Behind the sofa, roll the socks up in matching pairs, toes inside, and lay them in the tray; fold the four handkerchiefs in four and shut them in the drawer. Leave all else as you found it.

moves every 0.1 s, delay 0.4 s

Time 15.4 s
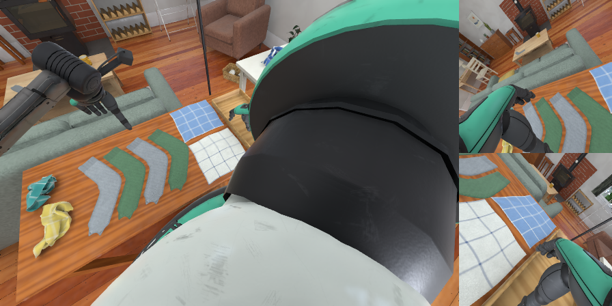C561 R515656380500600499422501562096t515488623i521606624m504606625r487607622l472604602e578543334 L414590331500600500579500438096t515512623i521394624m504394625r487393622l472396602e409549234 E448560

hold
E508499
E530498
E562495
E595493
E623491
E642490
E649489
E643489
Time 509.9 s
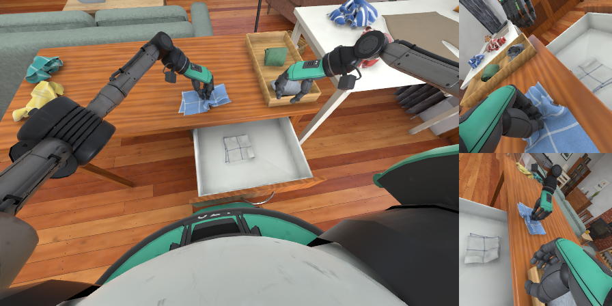C566 R550599346494600503409493542030t515524624i522570626m504570625r488569622l472572610e623542267 L478620366502600500402502480000t514462626i518447626m503451627r487453622l472451610e433562285 E490558

L500495500t501476490
hold
Lt501476490
hold
hold
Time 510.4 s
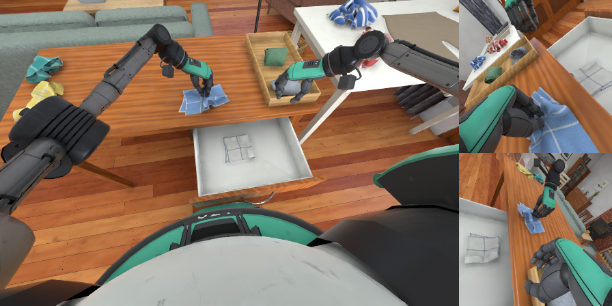C566 R550599346494600503409493542030t515524624i522570626m504570625r488569622l472572610e623542267 L478615366502600500402502480000t517460625i523447626m504452626r487453622l472451610e431561285 E490558

hold
hold
L499499499
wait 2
L500500500
hold
L500495500
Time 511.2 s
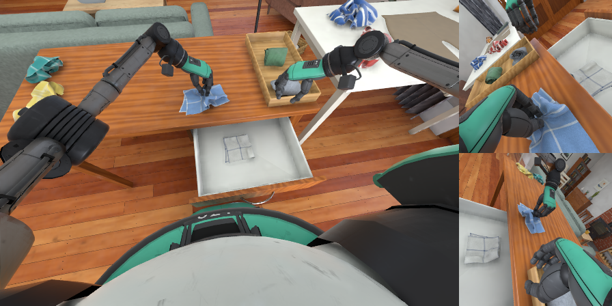C566 R550599346494600503409493542030t515524624i522570626m504570625r488569622l472572610e623542268 L478614366502600500402502480000t516460625i521446626m504452626r487453622l472451610e431561285 E490558

L500488499
L500482499500501501500
L501480499
L501480499
L501481498
L501481498
L500481498
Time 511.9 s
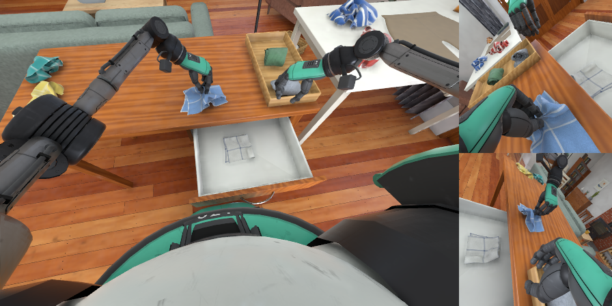C566 R550599346494600503409493542030t515524624i522570626m504570625r488569622l472572610e623542268 L478610366501600500402501481000t516460625i521446626m504452626r487453622l472451610e429560285 E490558

L500481497
L501482496
L501482495
L501482494
L501482492e490495498
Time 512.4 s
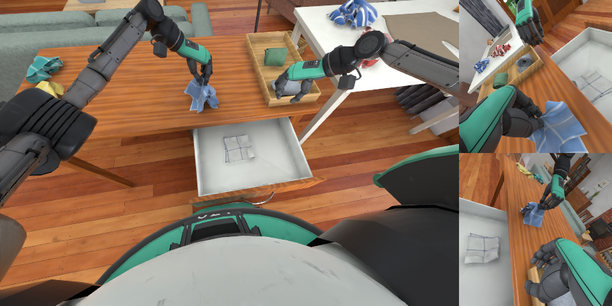C566 R550599346494600503409493542030t515524624i522570626m504570625r488569622l472572610e623542268 L479600365501600500402501481000t516460625i521446626m504452626r487453622l472451610e427557286 E490558

L502482491
L501486493500500500500
hold
hold
hold
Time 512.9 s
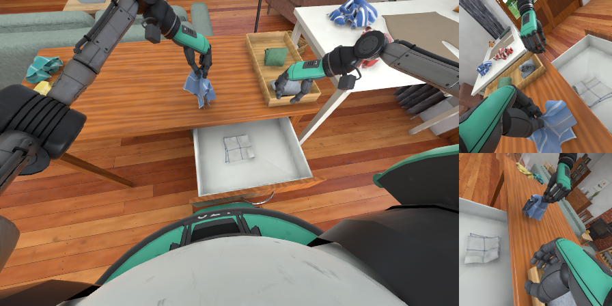C566 R550599346494600503409493542030t515524624i522570626m504570625r488569622l472572610e623542268 L479590363501600500402501481000t516460625i521446626m504452626r487453622l472451610e423555285 E490558

hold
hold
hold
hold
hold
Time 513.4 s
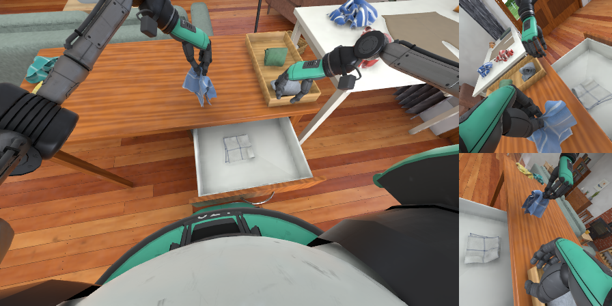C566 R550599346494600503409493542030t515524624i522570626m504570625r488569622l472572610e623542267 L480587361501600500402501481000t516460625i521446626m504452626r487453622l472451610e422555285 E490558

hold
L504499484
L509499469
L511500463
L511501463
L511501464
L511501466
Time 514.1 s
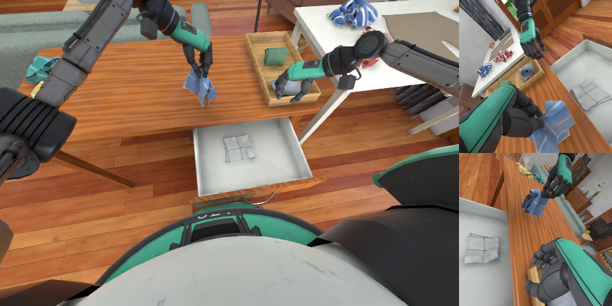C566 R550599346494600503409493542030t515524624i522570626m504570625r488569622l472572610e623542267 L481587357501600500402501481000t516460625i521446626m504452626r487453622l472451610e420556284 E490558

L510501467
L510501467
L509501467500500499500e488505488
L509502468
L509503469
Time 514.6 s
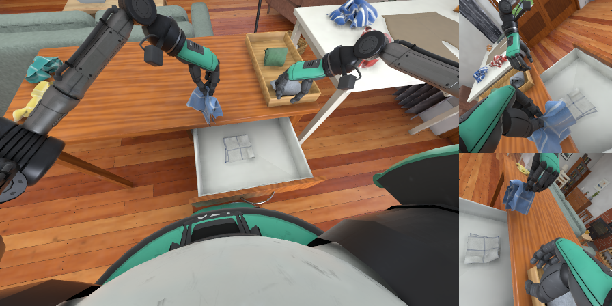C566 R550599346494600503409493542030t515524624i522570626m504570625r488569622l472572610e623542268 L486587340501600501402501481000t516460625i521446626m504452626r487453622l472451610e412563276 E490558

L508505470499500500500
L508510470
L508516469499501501500
L508521470
L507524472
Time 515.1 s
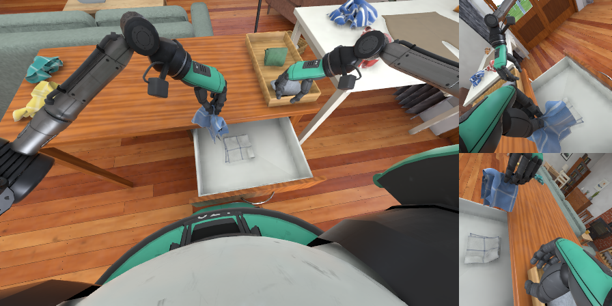C566 R550599346494600503409493542030t515524624i522570626m504570625r488569622l472572610e623542268 L492588322502600501402502481000t516460625i521446626m504452626r487453622l472451610e406566269 E490558

L507527475499501500500
L506528478
L505529481
L505529483
L505531486
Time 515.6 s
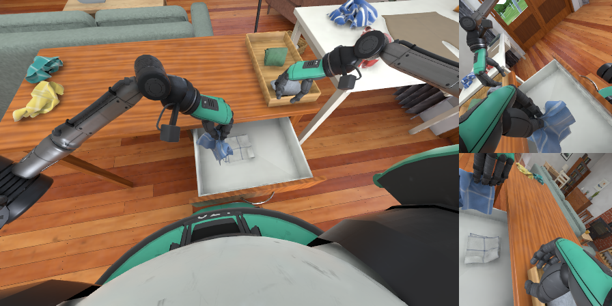C566 R550599346494600503409493542030t515524624i522570626m504570625r488569622l472572610e623542268 L496599306501600500402501481000t516460625i521446626m504452626r487453622l472451610e403571262 E490558

L504533490
L505534495
L507531499
L505520500
hold
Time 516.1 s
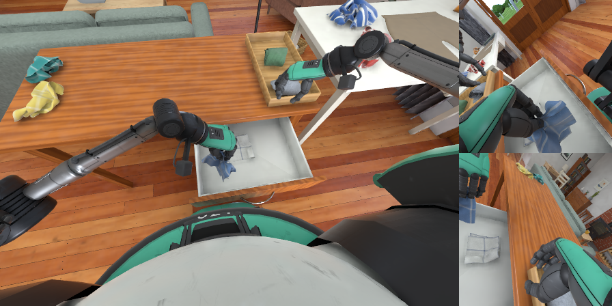C566 R550599346494600503409493542030t515524624i522570626m504570625r488569622l472572610e623542268 L499615297500600500402500482000t516460625i521446626m504452626r487453622l472451610e402577255 E490558

L500500500
hold
hold
hold
hold
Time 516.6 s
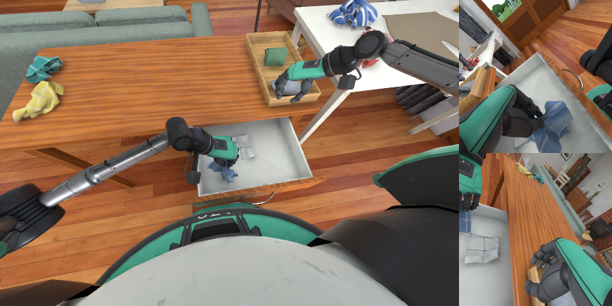C566 R550599346494600503409493542030t515524624i522570626m504570625r488569622l472572610e623542267 L501626296500600500402500482000t516460625i521446626m504452626r487453622l472451610e405581252 E490558

hold
L505505501501500501500
L510510502
L513512502500500501500
L513511502
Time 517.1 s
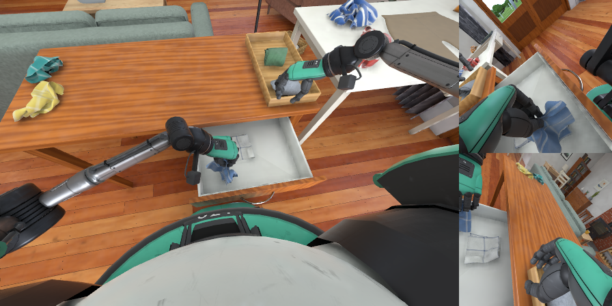C566 R550599346494600503409493542030t515524624i522570626m504570625r488569622l472572610e623542268 L501626296500600500402500482000t516460625i521446626m504452626r487453622l472451610e405581252 E490558

L513511502500500501500
L513511502
L513511502500500501500
L513511502
L513511503
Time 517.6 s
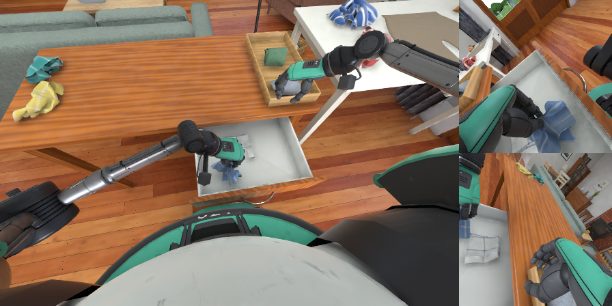C566 R550599346494600503409493542030t515524624i522570626m504570625r488569622l472572610e623542267 L506631297499600500402499482000t516460625i521446626m504452626r487453622l472451610e409583253 E490558

L513511503500500501500
L513510503
L513509503
L508506501
hold
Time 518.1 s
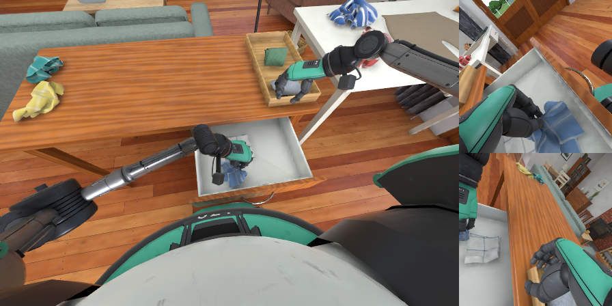C566 R550599346494600503409493542030t515524624i522570626m504570625r488569622l472572610e623542268 L513637299497600500402497482000t516460625i521446626m504452626r487453622l472451610e416586256 E490558

hold
hold
hold
hold
L501500500
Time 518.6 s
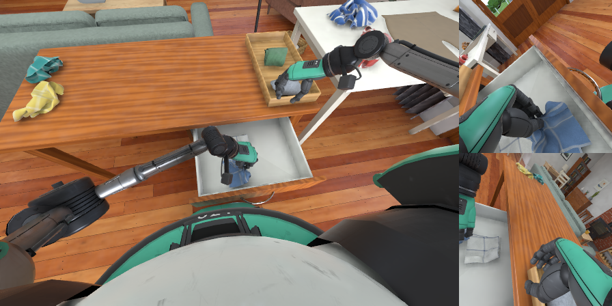C566 R550599346494600503409493542030t515524624i522570626m504570625r488569622l472572610e623542268 L517640300497600499402496482000t516460625i521446626m504452626r487453622l472451610e421588257 E490558

L503502501
L504503501
L504503501500500501500
L505503501
L505503501
L504503501
L504503501
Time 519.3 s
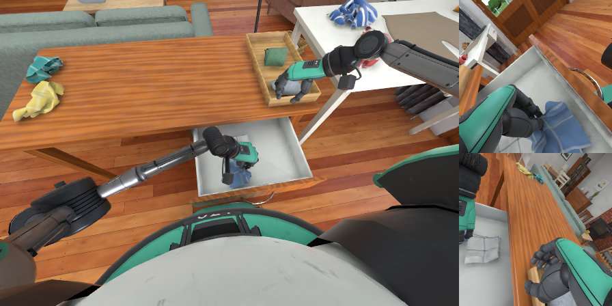C566 R550599346494600503409493542030t515524624i522570626m504570625r488569622l472572610e623542268 L518641300497600499402497482000t516460625i521446626m504452626r487453622l472451610e422588258 E490558

L505503501
L505503501
L504503501
L504503501
L505504501500499501500
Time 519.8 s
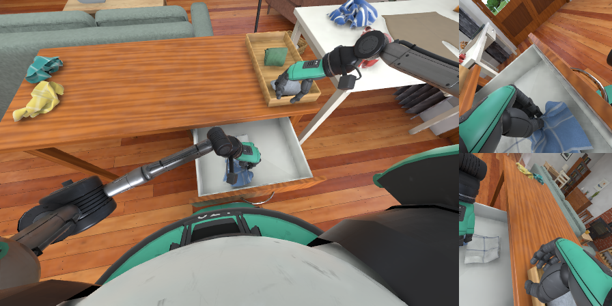C566 R550599346494600503409493542030t515524624i522570626m504570625r488569622l472572610e623542268 L521643301496600499402496482000t516460625i521446626m504452626r487453622l472451610e425589258 E490558

L505504501
L505503501
L504503501
L504503501
L505503501
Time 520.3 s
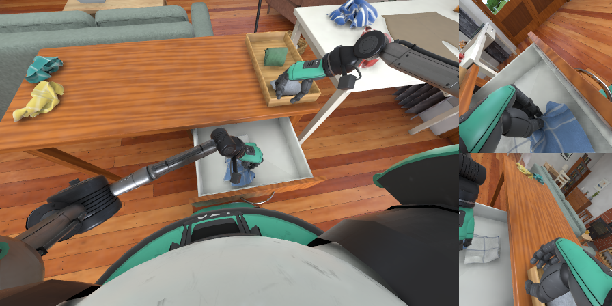C566 R550599346494600503409493542030t515524624i522570626m504570625r488569622l472572610e623542268 L523645301495600499402495482000t516460625i521446626m504452626r487453622l472451610e428589259 E490558

L505503501
L504503501
L504503501
L505503501
L505503501
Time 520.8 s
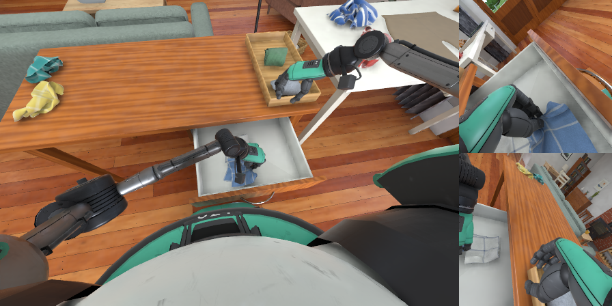C566 R550599346494600503409493542030t515524624i522570626m504570625r488569622l472572610e623542268 L525647302495600499402495482000t516460625i521446626m504452626r487453622l472451610e431590260 E490558

L505502501
L504502501500500501500
L504503502
L505503502
L505503501
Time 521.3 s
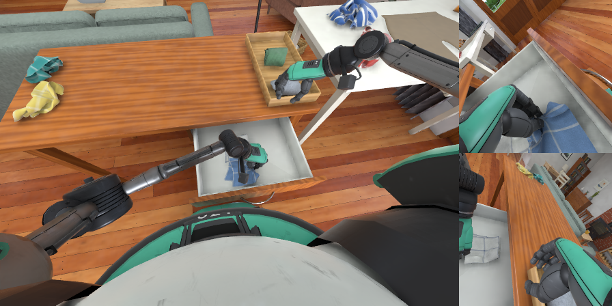C566 R550599346494600503409493542030t515524624i522570626m504570625r488569622l472572610e623542268 L528649302495600499402495482000t516460625i521446626m504452626r487453622l472451610e434590260 E490558

L505503501
L505503501
L505502501
L504502501
L504503502
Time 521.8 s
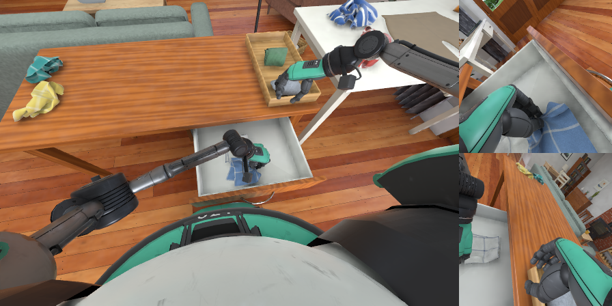C566 R550599346494600503409493542030t515524624i522570626m504570625r488569622l472572610e623542268 L530650303494600499402494482000t516460625i521446626m504452626r487453622l472451610e437590261 E490558

L504503502500500501500
L505503501
L505502501
hold
hold
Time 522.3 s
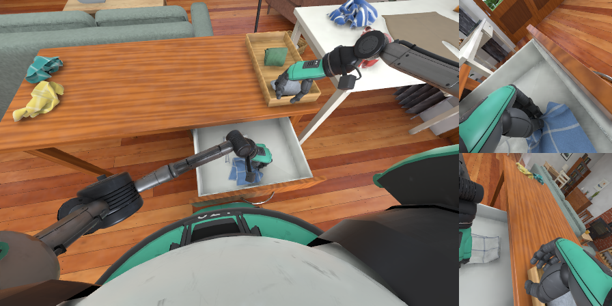C566 R550599346494600503409493542030t515524624i522570626m504570625r488569622l472572610e623542268 L533652304494600499402494482000t516460625i521446626m504452626r487453622l472451610e439590262 E490558

hold
L502499500t501477491i499514495m501506497r500499500
L505497501500501500500t500487494i500506497m500498498r500493500l499495500
L507495501t499503498i500494499m500488499r499485500l499487500
L507494501t499512499i500489500m500483500r500483500l500484500
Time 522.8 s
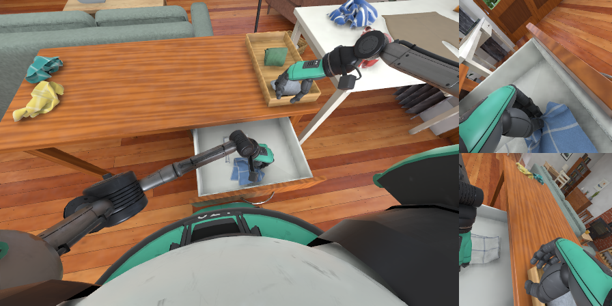C566 R550599346494600503409493542030t515524624i522570626m504570625r488569622l472572610e623542268 L534653305493600499402493482000t516460625i521446626m504452626r487453622l472451610e442590262 E490558

L505493501t499515500i500486500m500484500l501486500
L504491501500500499500i500491500m500490501r501493500l501493500
L503490500t500504500i500497499m500497500l501496500
L502491500
L502491500500500499500
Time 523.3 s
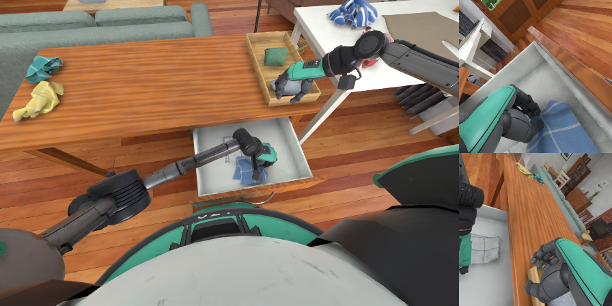C566 R550599346494600503409493542030t515524624i522570626m504570625r488569622l472572610e623542268 L537651305493600499402493483011t515466624i521439626m504439625r487438622l471437610e444590263 E490558

L502490500
L501489500
L500490500
L500493500
hold
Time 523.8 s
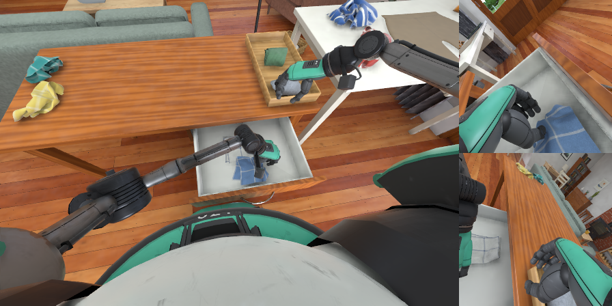C566 R550599346494600503409493542030t515524624i522570626m504570625r488569622l472572610e623542268 L539646305494600499402494483024t515473624i521434625m504434625r488434622l473432610e444589264 E490558

hold
hold
L494485500500499498500e489497503
L487471499500498497500
L482466499501498497500
L481469499500498498500
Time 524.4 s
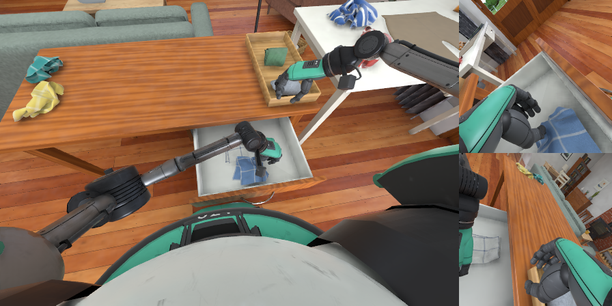C566 R550599346494600503409493542030t515524624i522570626m504570625r488569622l472572610e623542268 L539643305495600499402494483024t515473624i521434625m504434625r488434622l473431610e443588265 E490558

L480471500500498498500
L479474500500498498500
L476477500500496498500
L474479500500493499500
L472480501500493499500
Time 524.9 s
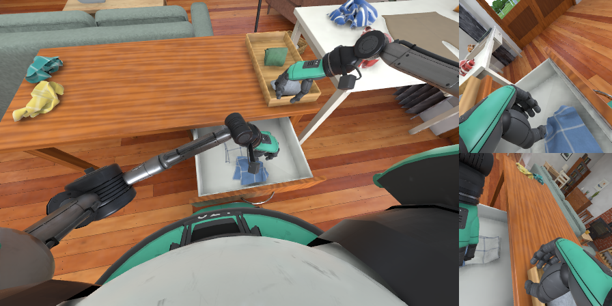C566 R550599346494600503409493542030t515524624i522570626m504570625r488569622l472572610e623542268 L533630305499600500402499480024t515473624i521434625m504434625r488434622l473431610e434587265 E490558

L471481501500493499500
L469483501500493499500
L466485501500493499500
L464487502500493499500
L465489502500493499500
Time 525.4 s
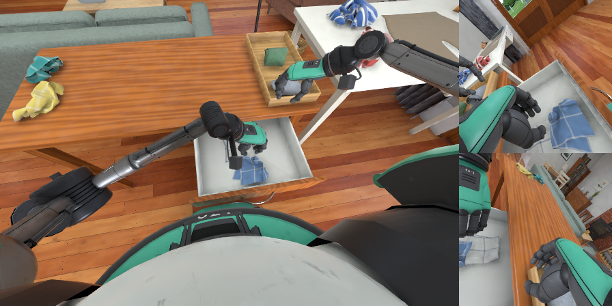C566 R550599346494600503409493542030t515524624i522570626m504570625r488569622l472572610e623542267 L521619305502600501404502472024t515473624i521434625m504434625r488434622l473431610e422585262 E490558

L478494501500495499500
L492498500
hold
hold
hold
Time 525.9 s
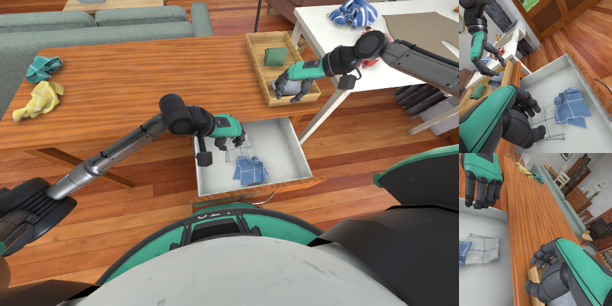C566 R550599346494600503409493542030t515524624i522570626m504570625r488569622l472572610e623542268 L502610306505600502409505459024t515473624i521434625m504434625r488434622l473431610e407581254 E490558

L500500500
B500505500
B500513500
B500523500
B500532500
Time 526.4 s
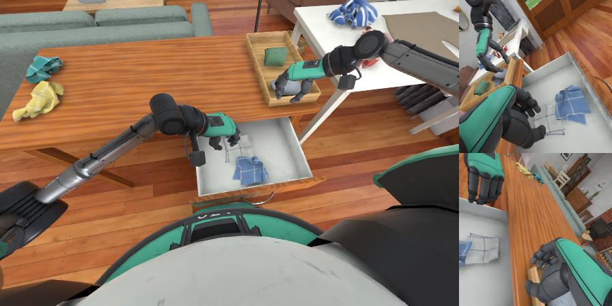C566 R550599346494600503409493542030t515524624i522570626m504570625r488569622l472572610e623542267 L500609306505600502410506457024t515473624i521434625m504434625r488434622l473431610e405581253 E490558

B500541500
B500548500
B500554500
B500559500
B500563500
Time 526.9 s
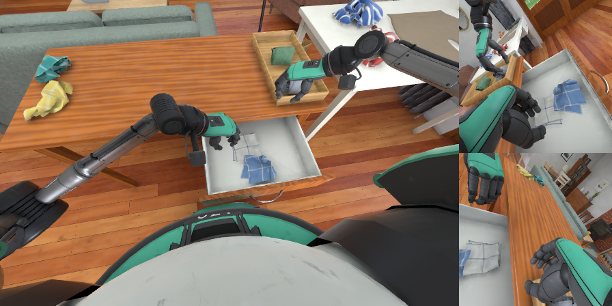C566 R550599346494600503409493542030t515524624i522570626m504570625r488569622l472572610e622542267 L500609306505600502410505457024t515473624i521434625m504434625r488434622l473431610e405581253 E490558

B500565499
B500565499
B500564500
B500561500
B500557500
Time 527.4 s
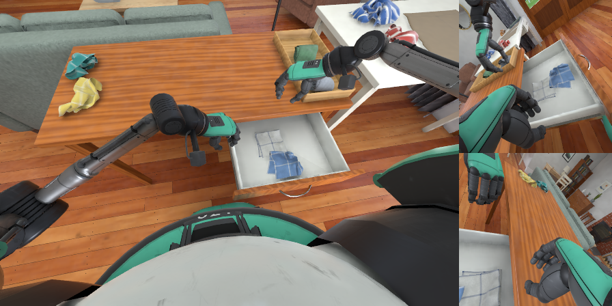C566 R550599346494600503409493542030t515524624i522570626m504570625r488569622l472572610e626542268 L500609306505600502410506457024t515473624i521434625m504434625r488434622l473431610e409581253 E490558

B500551500
B500544500
B500536500
B500527500
B500517500
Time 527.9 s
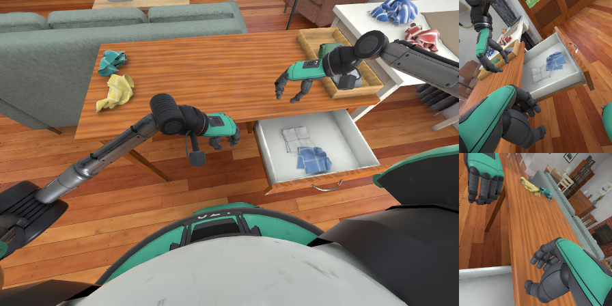C566 R551599346494600503409493542030t515524624i522570626m504570625r488569622l472572610e623542268 L500609306505600502410506457024t515473624i521434625m504434625r488434622l473431610e406581253 E490558

B500508500
B503503500
B508503500
B515506500
B521508500
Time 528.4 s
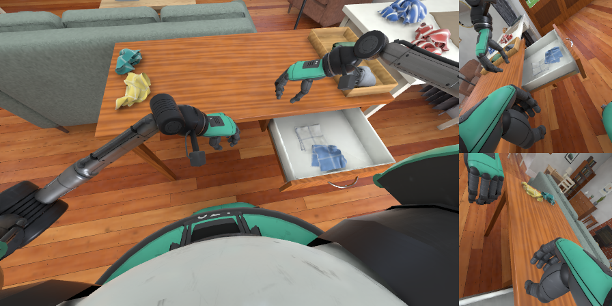C566 R551599346494600503409494542030t515524624i522570626m504570625r488569622l472572610e624542268 L500609306506600502410506457024t515473624i521434625m504434625r488434622l473431610e407581253 E490558

B527510500
B531513500
B535514500
B538515500
B541516500
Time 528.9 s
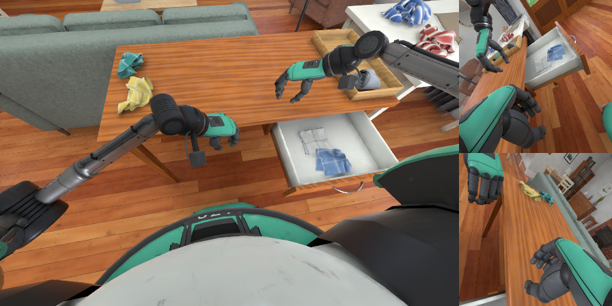C566 R550599346494600503409493542030t515524624i522570626m504570625r488569622l472572610e623542268 L500609306505600502410506457024t515473624i521434625m504434625r488434622l473431610e405581253 E490558

B542517500
B542517500
B541517500
B539516500
B536515500
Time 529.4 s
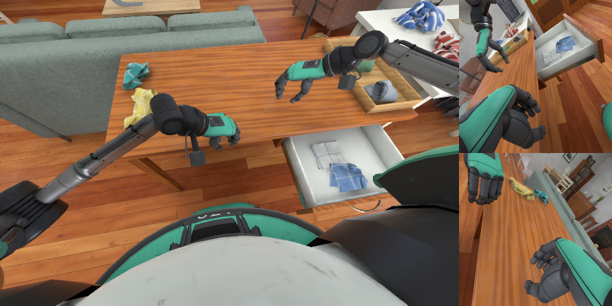C566 R550599346494600503409493542030t515524624i522570626m504570625r488569622l472572610e624542266 L500609306505600502410506457024t515473624i521434625m504434625r488434622l473431610e407581251 E490558

B532513500
B528511500
B522509500
B515506500
B509503500
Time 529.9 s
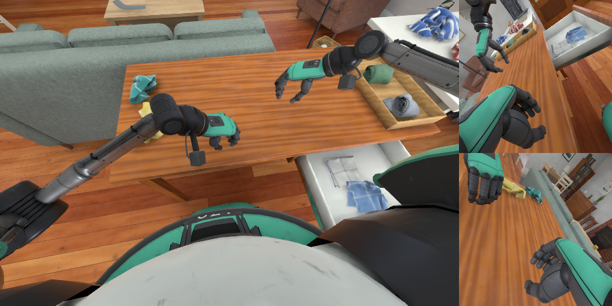C566 R550599346494600503409493542030t515524624i522570626m504570625r488569622l472572610e623542267 L500609306505600502410506457024t515473624i521434625m504434625r488434622l473431610e406581253 E490558

hold
hold
hold
hold
hold
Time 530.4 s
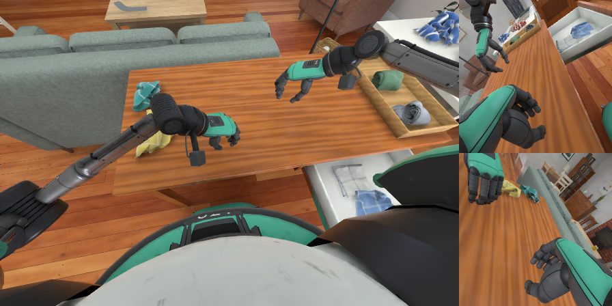C566 R550599346494600503409494542030t515524624i522570626m504570625r488569622l472572610e623542267 L500609306505600502410506457024t515473624i521434625m504434625r488434622l473431610e406581252 E490558

E506499
E527496
E557491
E582487
E589485
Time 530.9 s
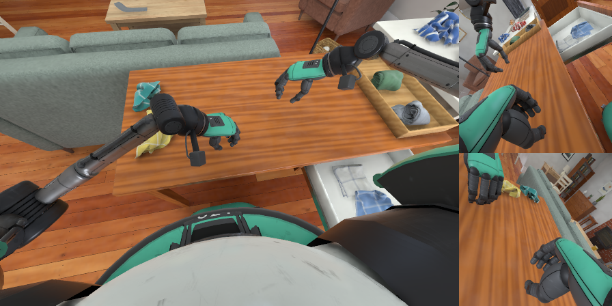C566 R550599346494600503409493542030t515524624i522570626m504570625r488569622l472572610e623542268 L500609306505600502410506457024t515473624i521434625m504434625r488434622l473431610e406581253 E490558

E573488
hold
hold
hold
hold
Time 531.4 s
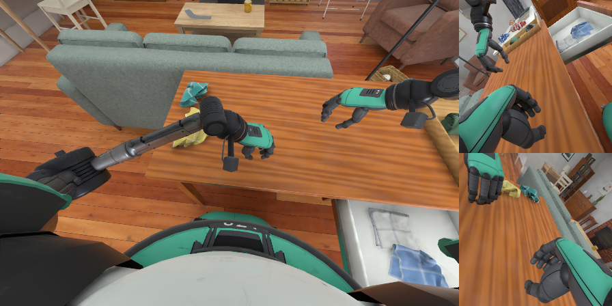C563 R584600323495600505428493569030t515524624i522570626m504570625r488569622l472572610e628543226 L524610302506600500401506488024t515473624i521434625m504434625r488434622l473431610e417582282 E509555

hold
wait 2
R492496498500502500500 L483490504500493500500
R484492496500505500500 L467481508500487500500
R479490495501506501500 L459478510500484500500
R480491495501506501500 L459480510500484500500
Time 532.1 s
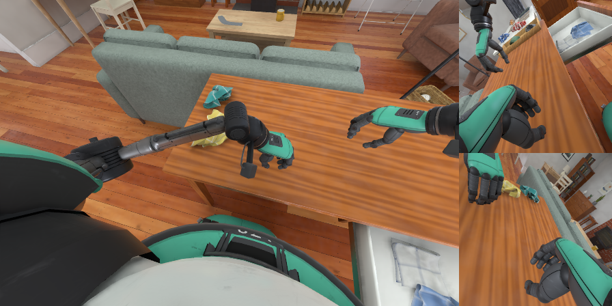C561 R594600314496600505435493576030t515524624i522570626m504570625r488569622l472572610e627544212 L531611299506600500400506499024t515473624i521434625m504434625r488434622l473431610e423582290 E515554

R481491496500506501500 L459483511500484501500
R481491496500506500500 L459487511500484501500
R481491496501506500500 L459491511500484501500
R482492496501505501500 L465495510499487501500
R488495497500503501500 L480498506499493501500
